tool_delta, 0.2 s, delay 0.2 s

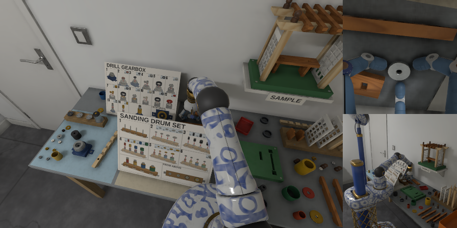R 113 781 608, 0 100 1, -83 -1 56, 47, tips 0 -31 132, 27 15 132, -27 16 132. Base. Camera 780, 0 78 63, 100 0 0

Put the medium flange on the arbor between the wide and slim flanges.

R499499502500500500491t500504500i496498500m504497500 B500500500
